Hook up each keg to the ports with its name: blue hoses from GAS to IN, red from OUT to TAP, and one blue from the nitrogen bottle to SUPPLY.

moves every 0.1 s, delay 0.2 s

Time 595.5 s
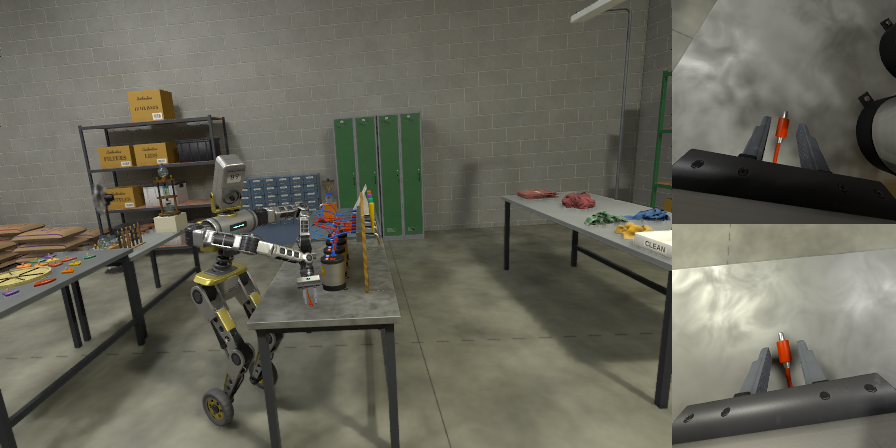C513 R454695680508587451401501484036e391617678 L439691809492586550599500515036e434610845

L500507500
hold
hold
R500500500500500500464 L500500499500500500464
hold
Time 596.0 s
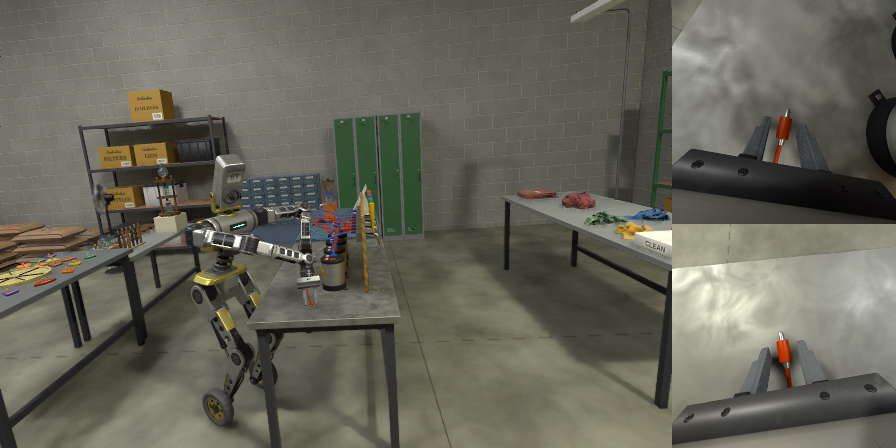C513 R454695680508587451401501484036e391617678 L439695809492586550599500516036e436610843

L500500500
hold
hold
hold
R500495501 L499493500
R500490503 L496485500
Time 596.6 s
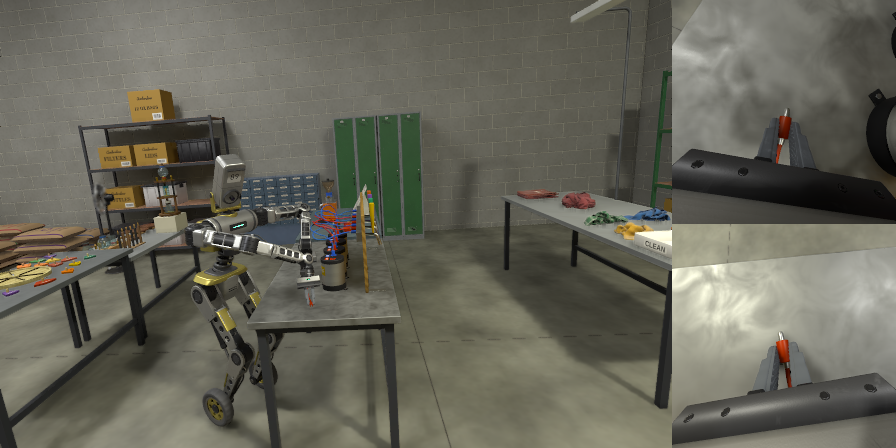C513 R454695680508587451401501484015e391617678 L439695809492586550599500516015e436610843

R500484504 L493478500
R500480504 L489473499
R500476505502501500500 L482470495
R500474505505502499500 L477468489
R500475505509503498500 L481466478
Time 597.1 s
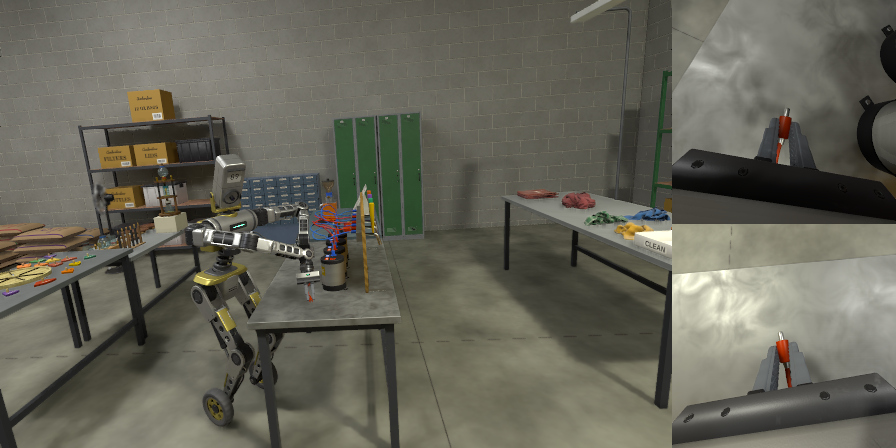C513 R454689681508587451401501484015e391613677 L436686809492587549599500516015e432609847

R500478505511504497500 L489465467500501500500
R501480504512505497500 L497466461499505500500
R500481504513506497500 L501468460498509499500e526481460
R500482504513506497500 L503470461498514498500e523475458
R500482504513505496500 L505473463497517497500e516469459
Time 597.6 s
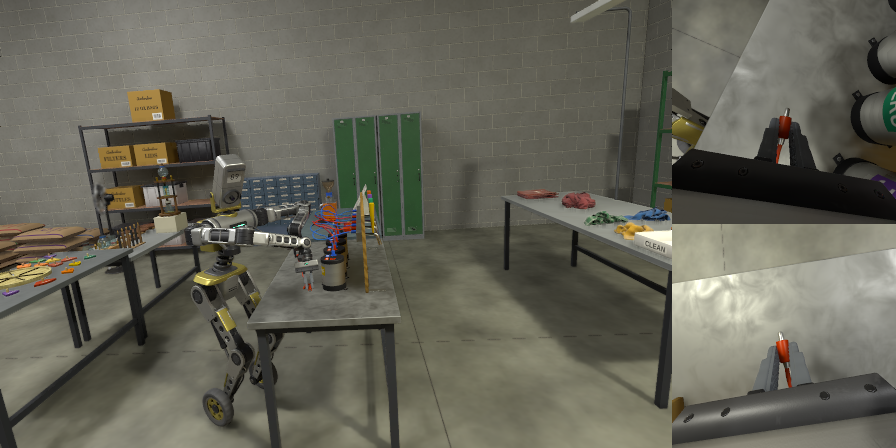C513 R454676684509593465401507491015e389605669 L428667795495587549599499512015e440605838

R500482504513505496500 L505474465497517497500e509464463
R501481504513505497500 L505474466497517497500e504462466
R501482504513505497500 L505475466497518498500e500466469
R501482504513505496500 L506475466497518498500e496468472
R501482505513505496500 L506475466497518497500e495473475
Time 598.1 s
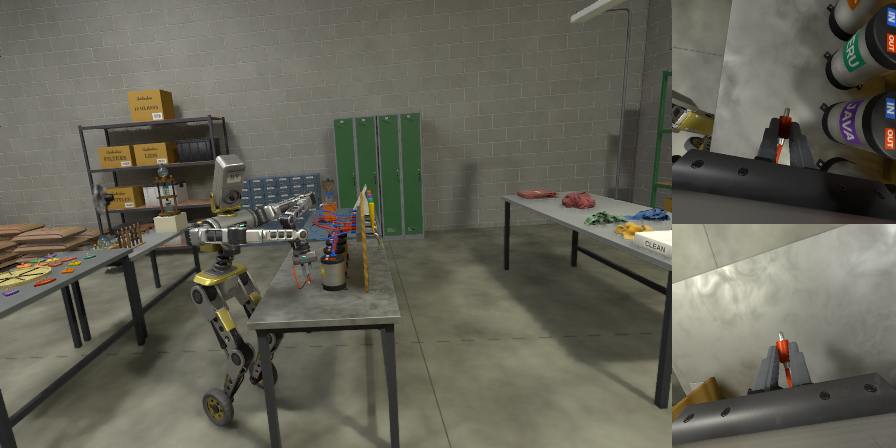C513 R454665686513598488401513504015e384601660 L431652774514589544598494482015e448587816

R503481506513505497500 L505475466497518497500e495480477
R504482508513505497500 L505476466497517497500e494481479
R505483509513505497500 L505475466497517497500e489476482
R505483511513505497500 L505474465497518497500e489478484
R507484513513505496500 L506475465497518497500e492485486
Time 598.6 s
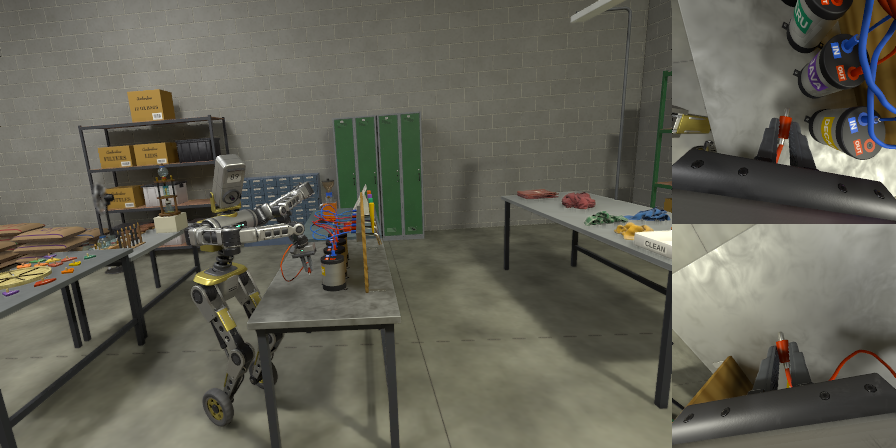C513 R455655689519598511403517518015e379601654 L434638755532589532586487450015e446573802

R509487514513506496500 L508475466497518497500
R509489515513506497500 L511475467497518497500
R510490516513505497500 L516476468497517497500
R511492517513505496500 L522478470497517497500
R512494518513505496500 L529481475497518496500
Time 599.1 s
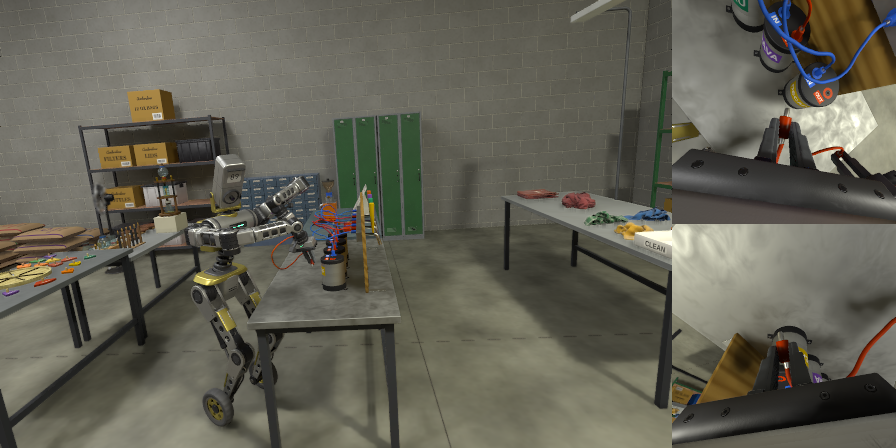C513 R459647697527591533407516532015e378603652 L439623736544589514563480425015e442565795

R512495518513505496500 L534484481496518496500
R512496518513505496500 L538488487497518497500
R512497518513505497500 L540492492497518497500
R512497518513505497500 L540496496497518497500
R512497518513506496500 L541498500497518497500
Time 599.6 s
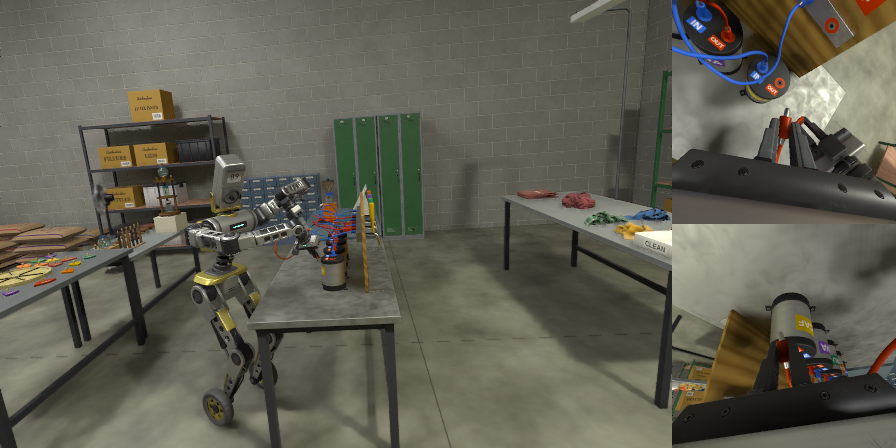C513 R466643707538576552412512546015e379610653 L458613724551586490530472409015e444570801

R512497517513506496500 L545499502497517497500
R513498517513505496500 L548501504498514497500
R514499518513505497500 L550503505499510498500
R515499520512504497500 L550506505499506498500
R516500522508503497500 L543515505
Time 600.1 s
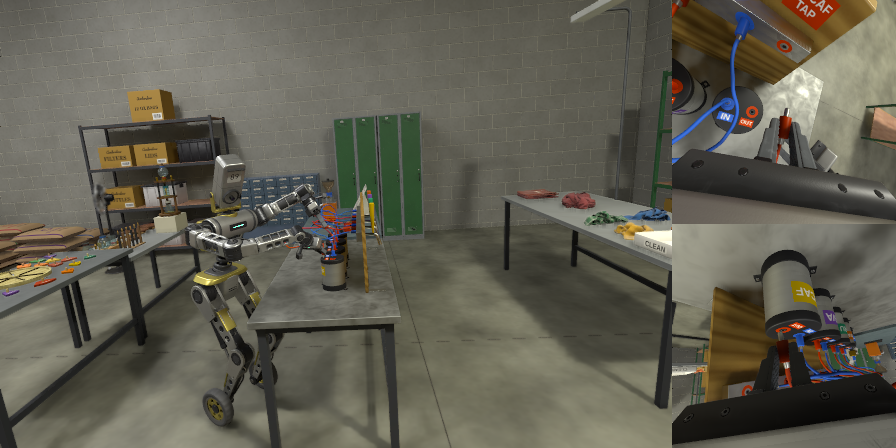C513 R472642716547561564417506556015e379616655 L480612725549582472502467406015e447578811

R517502522505502499500 L534524504
R515502519 L522528502
R512502516 L512527501
R509501512 L506521500
R506501508 L503515500
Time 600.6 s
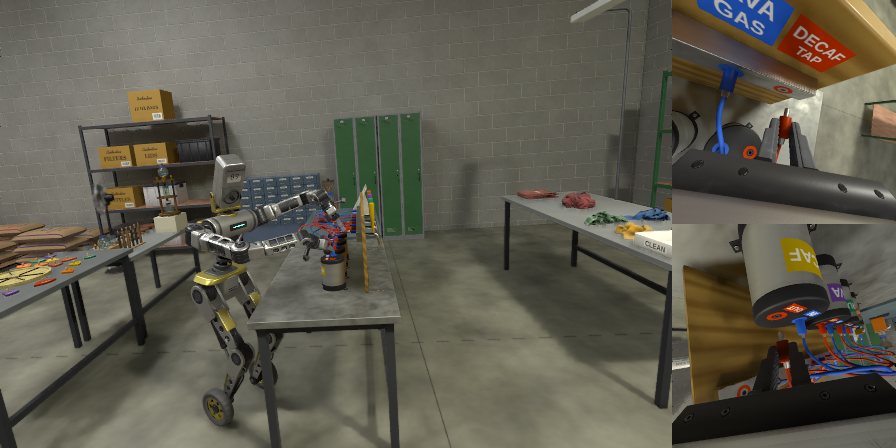C513 R481643728552550570420499560015e385621665 L501622727549581469496466406015e449586812

R503501504 L501508500
hold
hold
hold
hold
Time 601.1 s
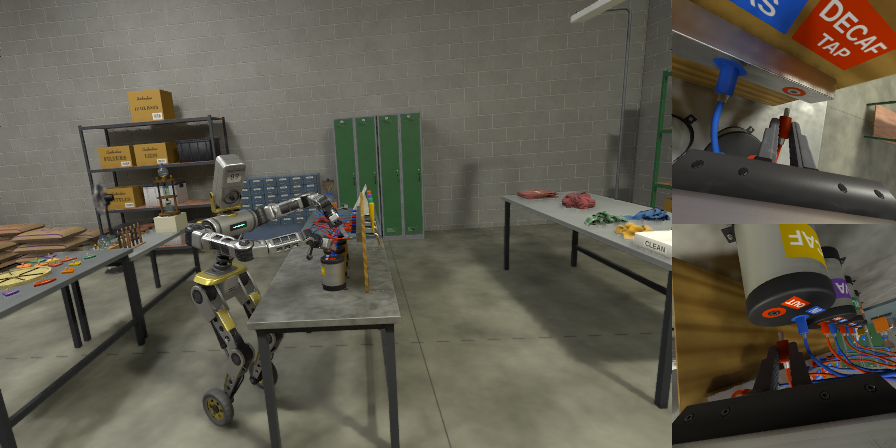C513 R484643732552550569420500560015e387621670 L503629727549581469496466406015e450589812

hold
hold
hold
hold
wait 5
R498504496 L503496500
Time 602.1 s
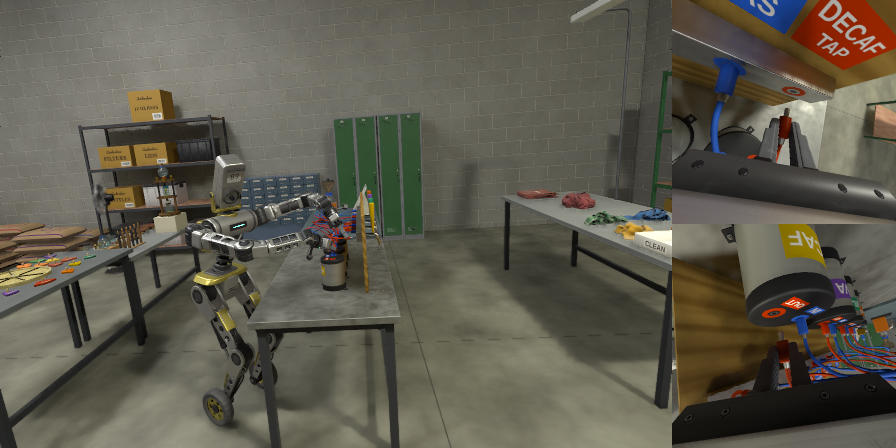C513 R484643732552550569420500560015e387621670 L503629727549581469496466406015e450589812

R496509493 L505492501
R496510494 L507492501
R497508496 L508496501
R499508499 L508499500
R500507500 L507500499
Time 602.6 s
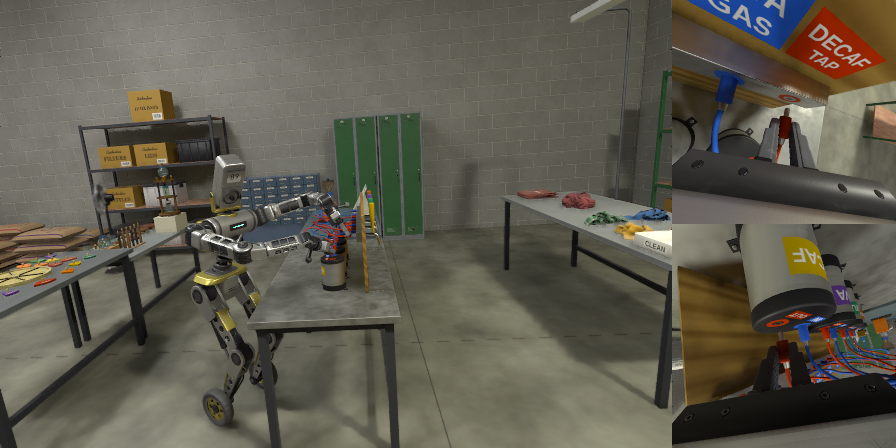C513 R482647730552550569420500560015e386623668 L505626728549581469496466406015e450588811

R500506500 L506500500
R500505500499501500500 L505500500
R500506500 L506500500
R500509500499500501500 L507500500500500499500
R500512499498500502500 L509500501
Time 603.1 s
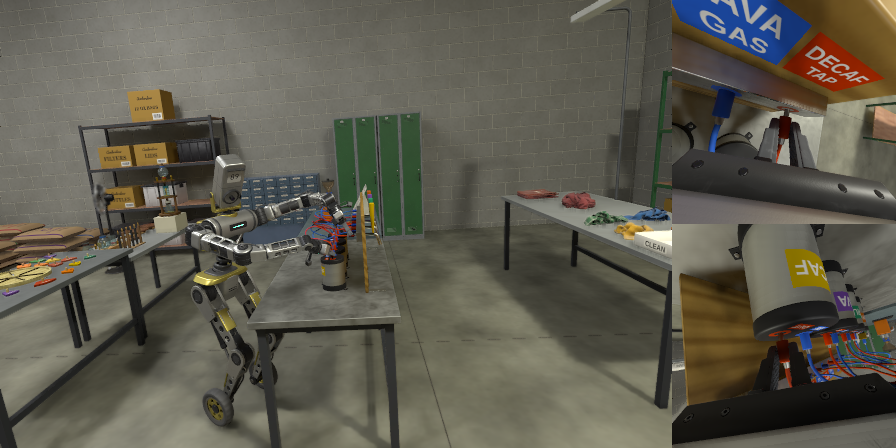C513 R482650729553550569421501561015e385624668 L509626728549582469496466406015e450589809

R500515499 L511500501499499498500
R500513500
L509501501
R500513500498499503500
hold
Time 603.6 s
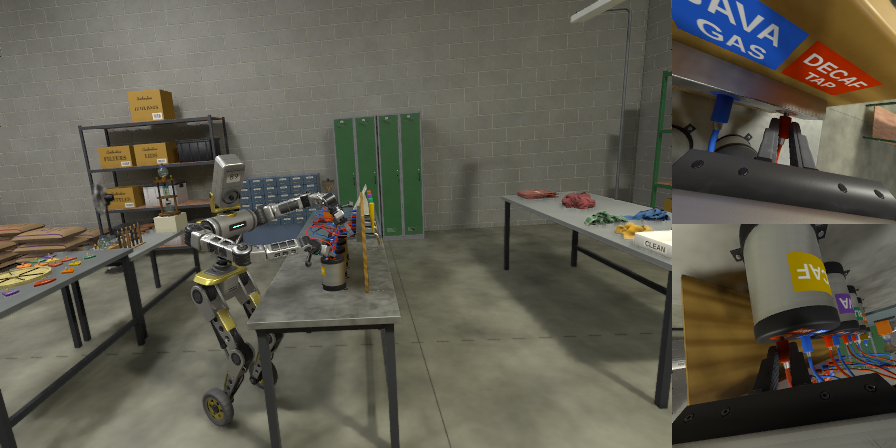C513 R482651729553550568421501561015e385625668 L510626728549581468496466406015e450589809

hold
R502502500500500500500 L502502500500500500500
hold
hold
hold
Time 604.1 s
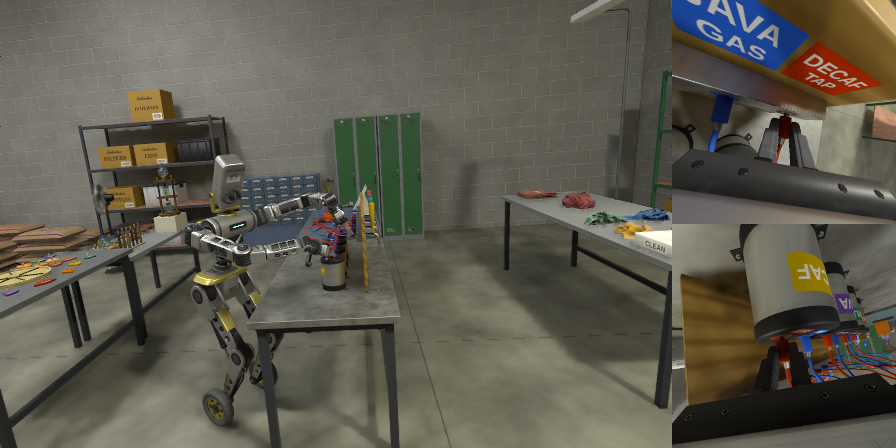C513 R482651729553550569420501560015e385625668 L510626728549581468496466406015e450589809

R501501500500500500500 L501501500
hold
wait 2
R500500500 L500500500
hold
hold
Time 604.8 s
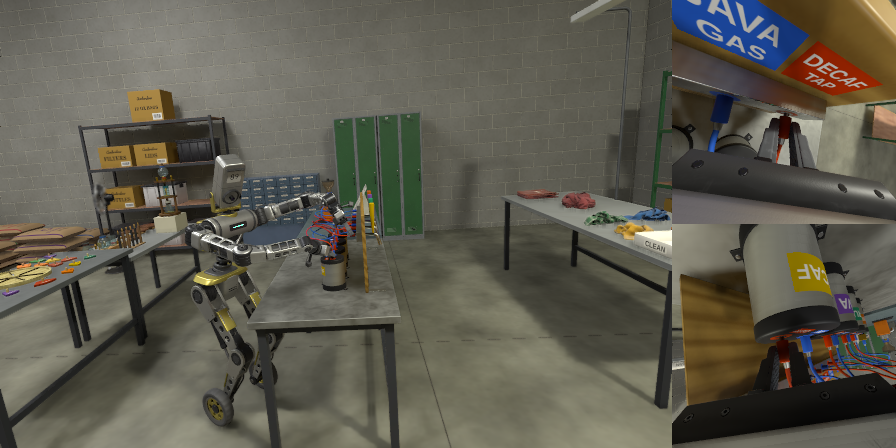C513 R482651729553550569420501560015e385625668 L510626728549581468496466406015e450589809

hold
hold
R500500500500500500510 L500500500500500500510
R500500500500500500508 L500500500500500500508
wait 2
L500501500
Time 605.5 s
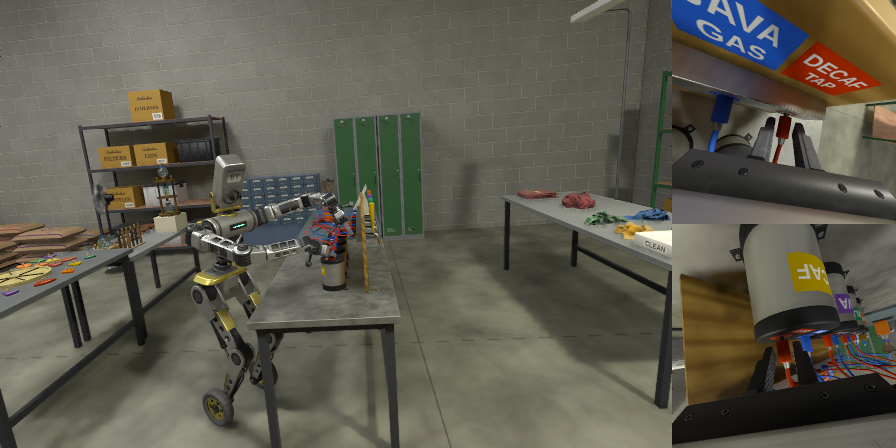C513 R482651729553550569420501560023e385625668 L510626728549581468496466406025e450589809

R501501501499500502500 L498502500500499499500
R501497502 L494502500
R501488503 L488502500
R501483502501500499500 L484502500
R501485502 L486501500500501501500
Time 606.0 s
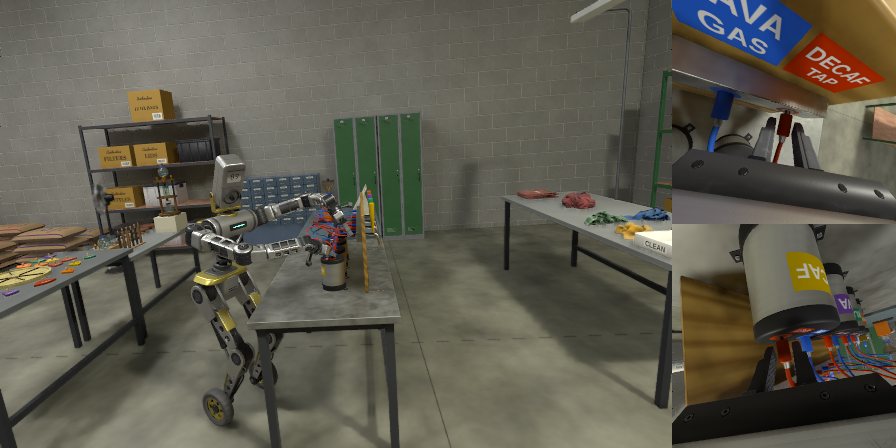C513 R482651730552551568420500560023e386624668 L508627728550581469496466406023e450589810

R501491501 L492501500
hold
L499500500
R500500500500500500484 L500500500500500500484
hold
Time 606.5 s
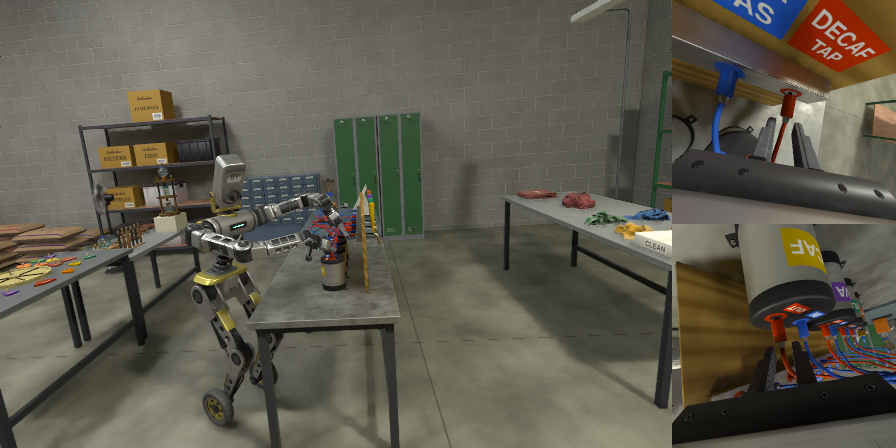C513 R483644731552550569420500560023e386621668 L503627727549581468496466406023e450589812

hold
R500500500500500500497 L500500500500500500497
hold
hold
R500501500500500500508 L501500500500500500507
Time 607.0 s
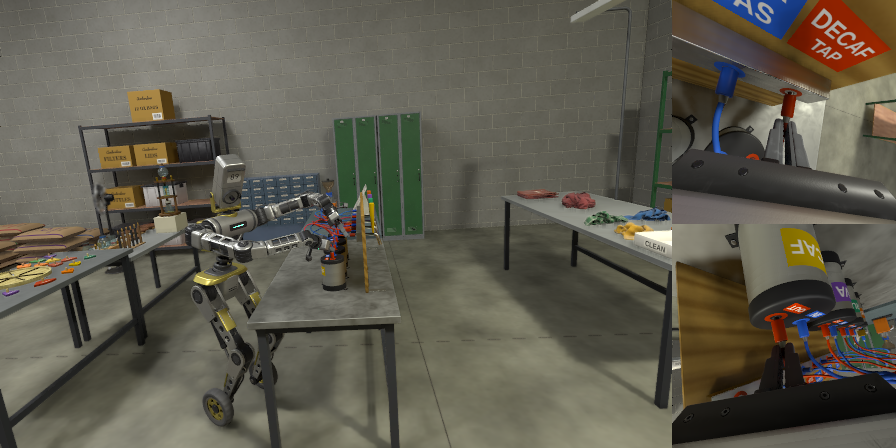C513 R483644731552550569420500560005e386621668 L503627727549581468496466406005e450589812

R500505500 L504500500500499500500
R500510499499500501500 L509500500500499499500
R500515499497500502500 L512500501500499498500
R500520499496500504500 L515501503500498497500
R500525498496500505500 L518502504500498496500
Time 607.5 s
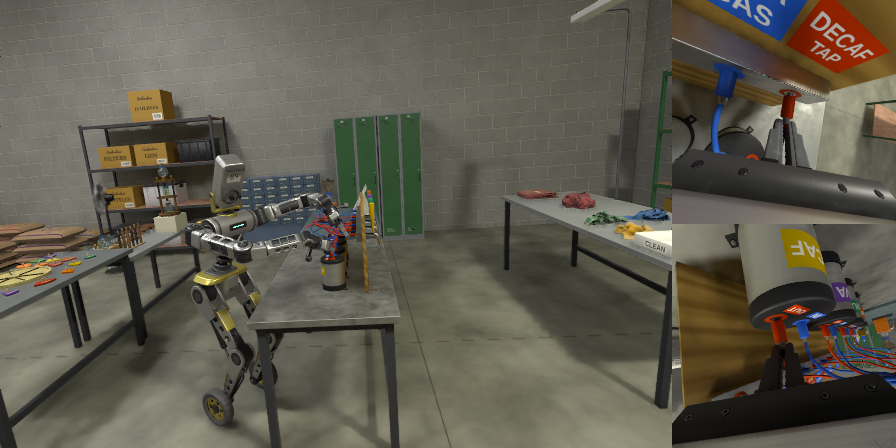C513 R483645731553550569420501560005e386622669 L503627727549581468496466406006e450589811

R500530497495500505500 L521503504
R500533497495500506500 L523504504499497496500
R501535497495500507500 L525504505
R500536498 L527504505500496496500
R500537498494499508500 L528505505500496495500
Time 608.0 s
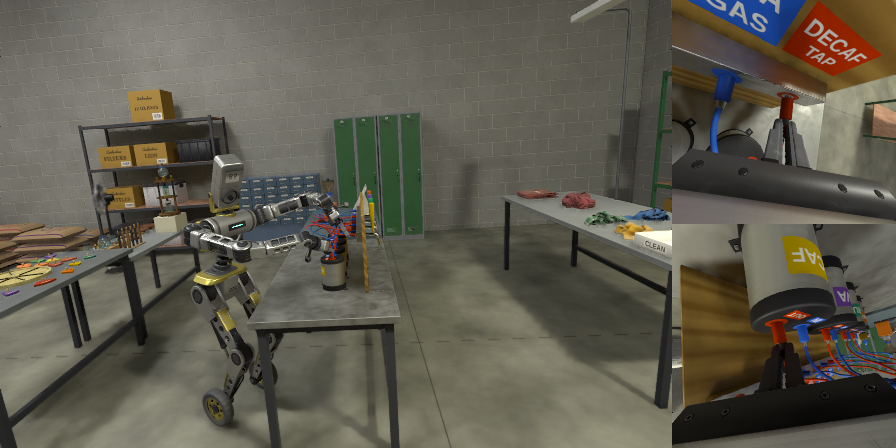C513 R482646730554551567421503561005e386622669 L504626727550580468495466406006e450589811

R500538498 L529505505
hold
hold
hold
L521505505500497498500
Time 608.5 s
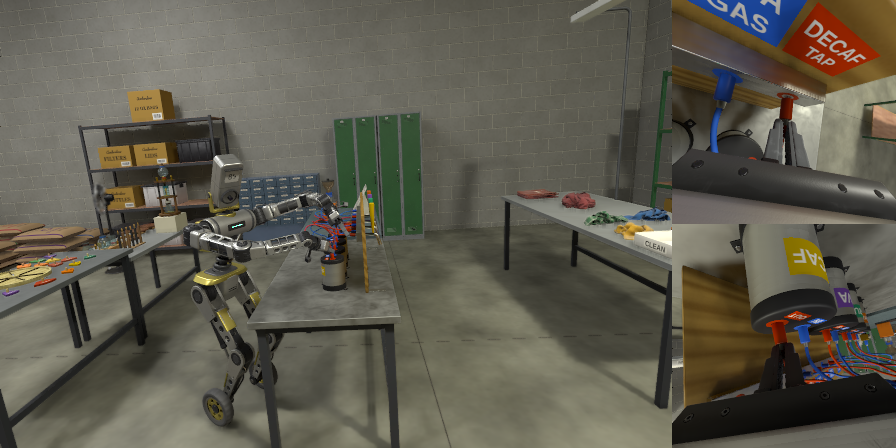C513 R482646730554551567421503561005e387622669 L504626727551580468495466406006e450589811

L516505504500498499500
L520505504500497497500
L525504505500497496500
L528504506500497496500
hold
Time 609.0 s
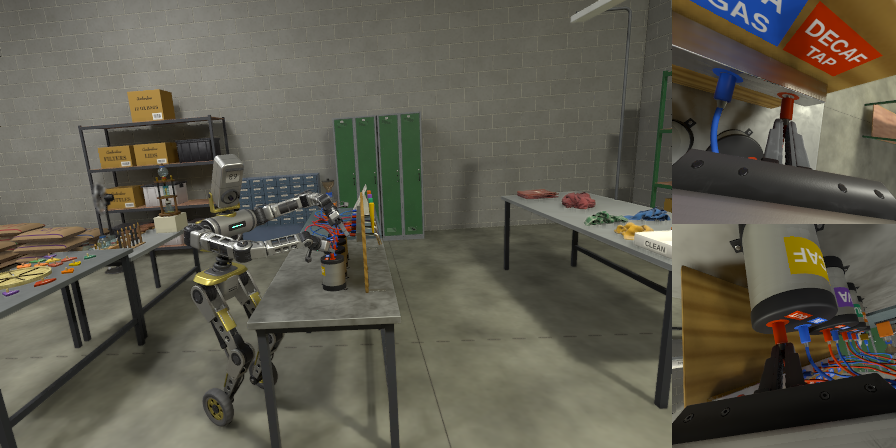C513 R482646730554551567421503561005e387622669 L504626727550580468495466406006e450589811

L521505504500496497500
L516505502500497498500
L519504502500497497500
L525504504499497496500
L528504505499497495500
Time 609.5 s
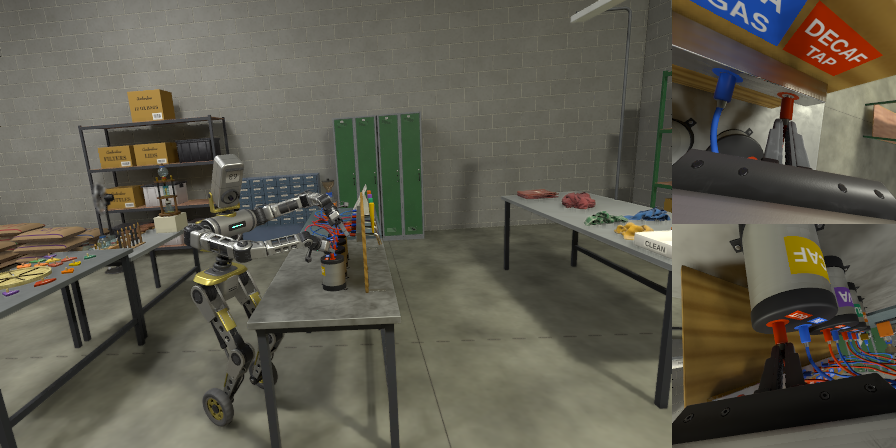C513 R483646730554551567421503561005e387622669 L504626727550580468495466406006e450589811

L529504506
hold
hold
hold
hold
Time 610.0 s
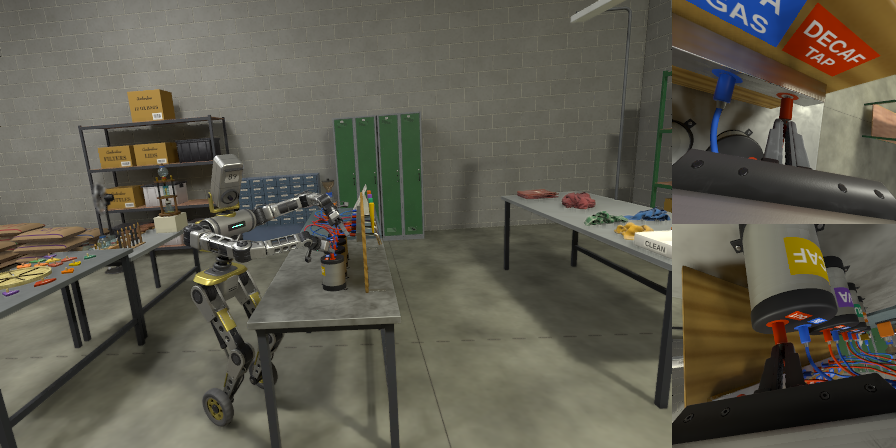C513 R482646730554551567421503561005e387622669 L504626727550580468494466406006e450590811

R500525499498499505500 L520505504500497498500
R501513500501499503500 L512505502500498500500
R501505501501499502500 L507504501500498501500
R501499501501499501500 L503503501500499501500
R501499501 L503503500
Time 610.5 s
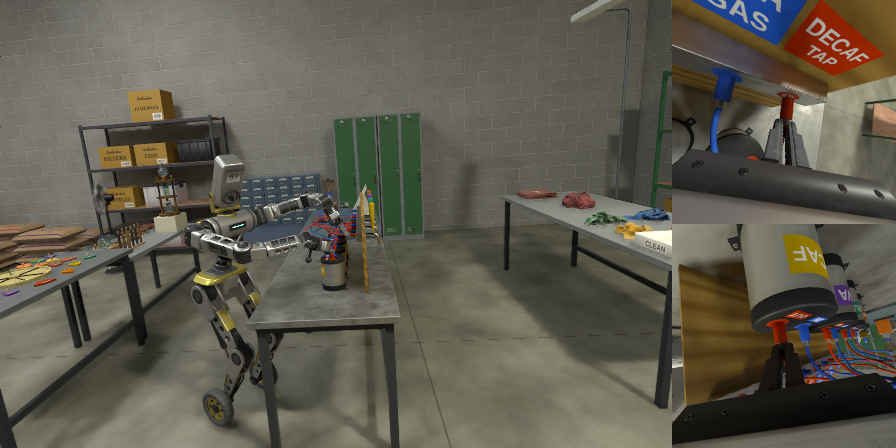C513 R483646730553550568421501561005e386623668 L504627727549581468495466406006e450589811

hold
R500502501 L505503501
R501503501 L506503501
R500503500 L506502501500499499500
R500503500
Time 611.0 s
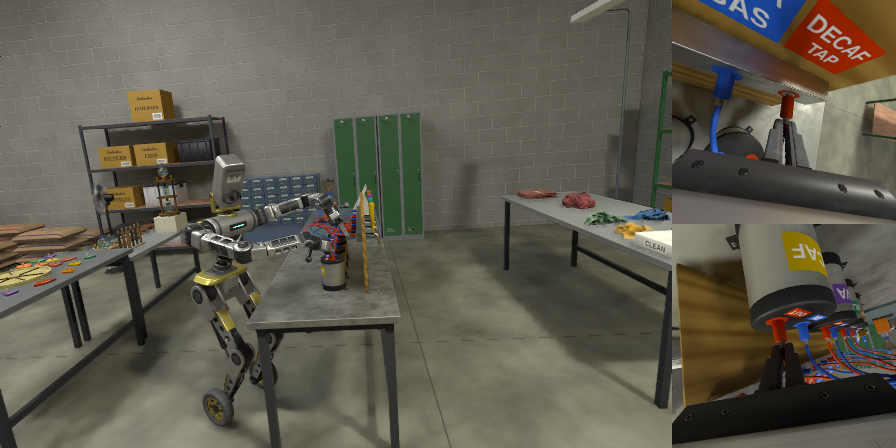C513 R483646730553550569420501561005e386622668 L503627727548582468495466406006e450589811

hold
hold
hold
L507503502500499498500
L510503503500498497500
L513503503500498497500
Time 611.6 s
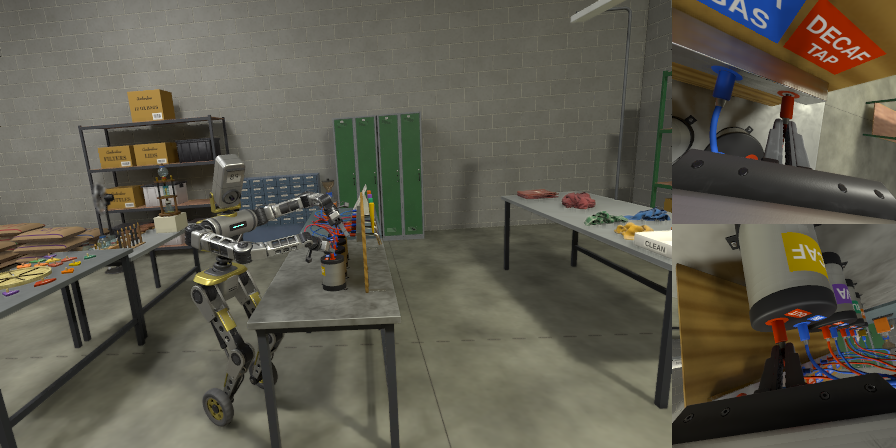C513 R483646730553549569420501561005e386623668 L503627727548581468495466406006e450589811

L517504504500498497500
L520503504500497496500
L521501504
L521501504499497495500
L523501504
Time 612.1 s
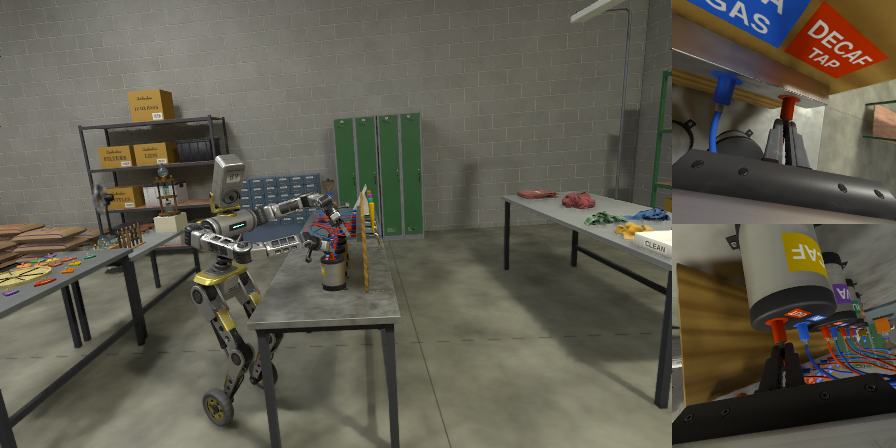C513 R482646730553549569421501561005e386623668 L505627727550581468495466406006e450590811

L525501505499496495500
L526500505
hold
L526500505499496494500
hold
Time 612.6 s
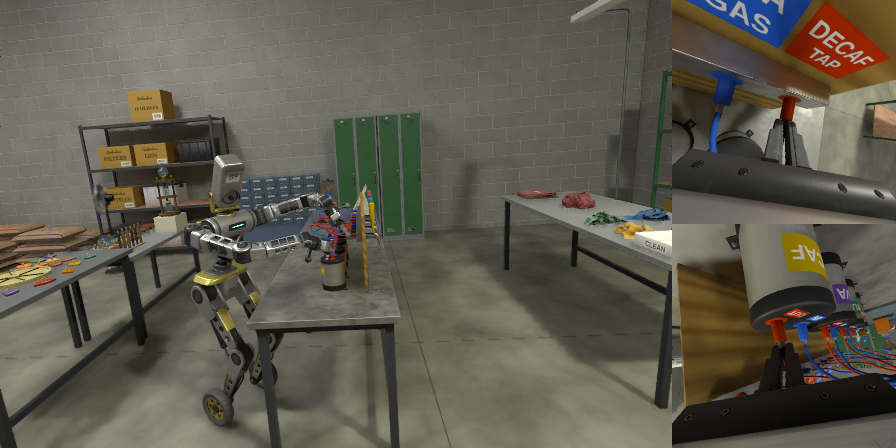C513 R482646730553549569421501561006e386623668 L505628727550581468495466406006e450590811

hold
L517500503499497497500
L508500501499498500500
L502501500500499501500
R501503500499500501500 L499500500500499501500e499496500
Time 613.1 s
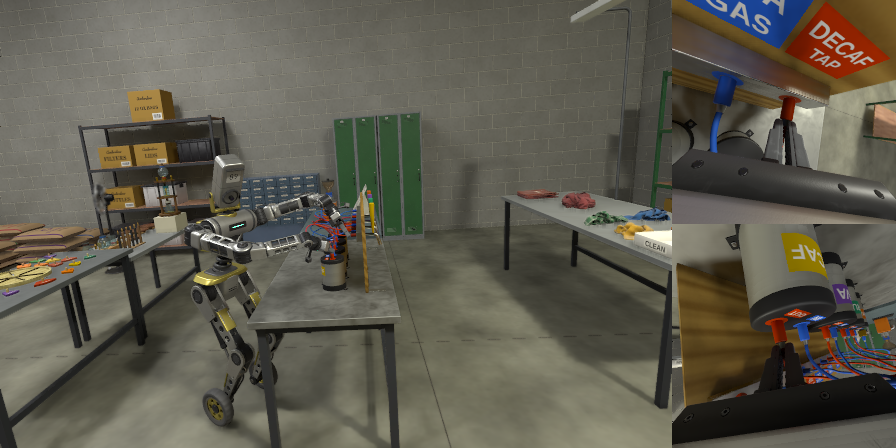C513 R483646730553549569420501561005e386623668 L505628727549581468495466406006e450590811

L500500499
hold
L502500500
L503500500500500499500
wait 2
R501501500500500500500 L501501500500500500500
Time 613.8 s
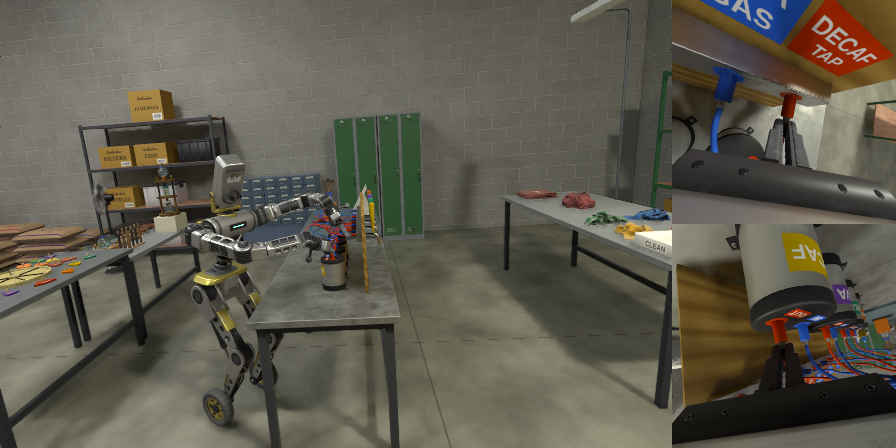C513 R483646730553550569420501561005e386622668 L504628727549582469496466406006e450589811

hold
R500501500 L501500500
hold
R500500500
hold
hold
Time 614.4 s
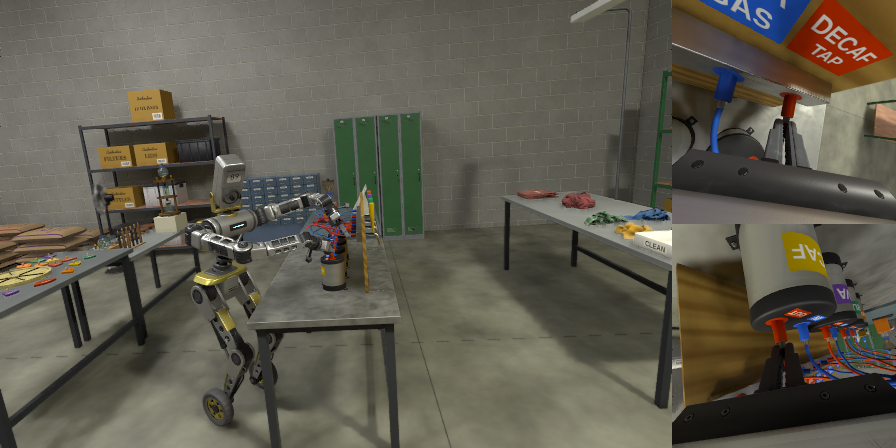C513 R483646730553550569420501561005e386622668 L504628727548582469496466406006e450589811

hold
R501501500500500500531 L500501500500500500531
hold
R500500500
L500500500
hold
R499500498 L500496500
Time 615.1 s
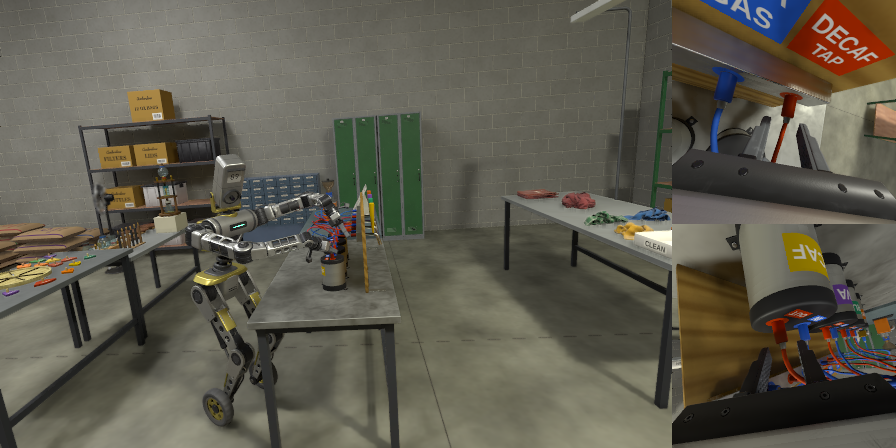C513 R483646731553550569420501561036e386622668 L504628727548582469496466406037e450589811

R497501495 L500491501
R493500492500500501500 L498484501499499499500
R490498489 L496478502
R487495486 L493472503500500500500
R484494484 L491467503
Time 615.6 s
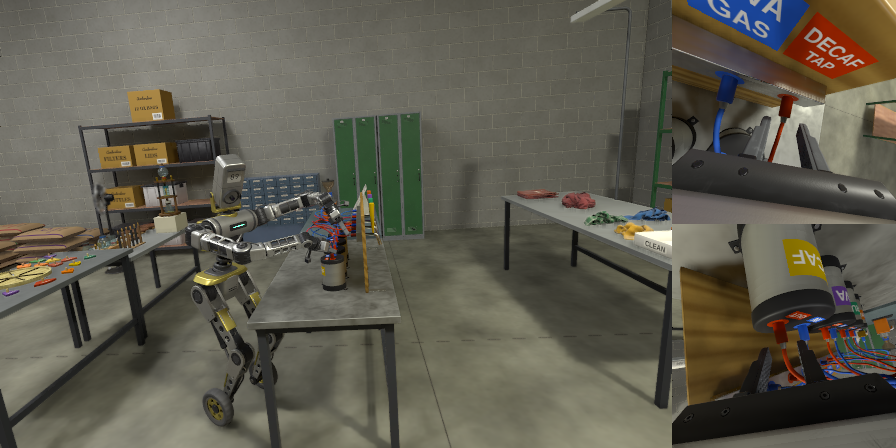C513 R481646728553550569420500561036e384622664 L503623728549581468496466406037e449587812

R480494483 L489462504
R475494482 L486457505
R471493483 L478460505
R467494484 L468467504
R465494485 L460479504e492486509
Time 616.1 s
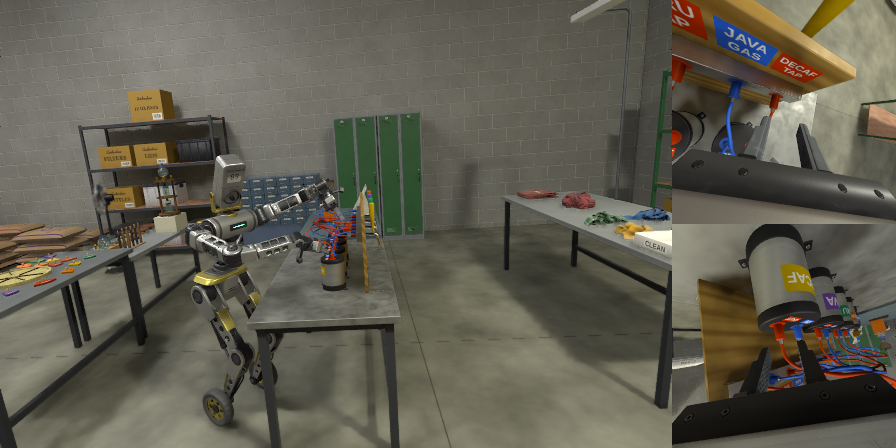C513 R471643719553550569421500561036e376622653 L498605730549581468496465406037e447581812

R464495486 L455490504
R464495487 L452498504
R464495487 L452500503
R464495487 L451500502
R465495487 L451500503
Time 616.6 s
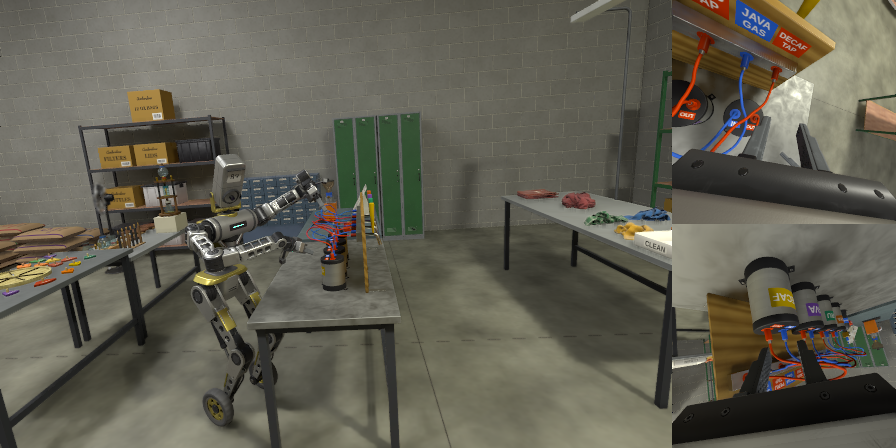C513 R450639710553550568421500561036e357621636 L473594732549581468496466406037e443574817

R468495488 L453501503e493488500
R472496490 L456501502
R475497491 L460500502
R479497492 L467500502
R483497494 L474500501
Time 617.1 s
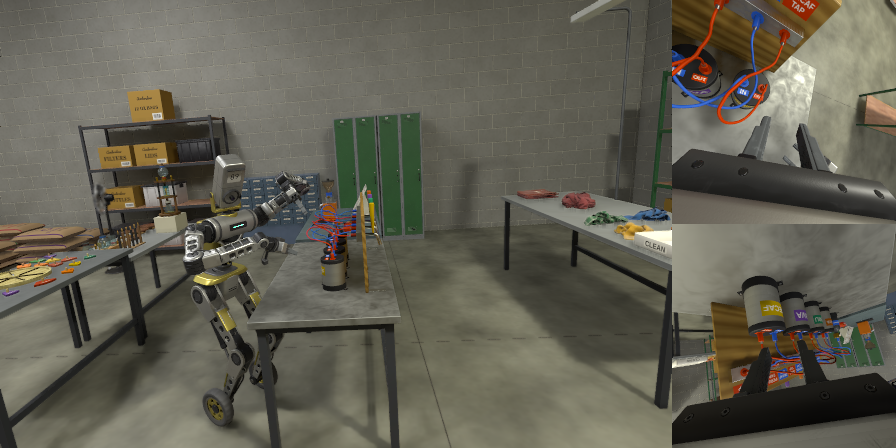C513 R432637703553550569421500561036e340620629 L447594733549581468496466406037e440568817

R487498496 L480500501
R492499497 L487500501
R497500498
hold
hold
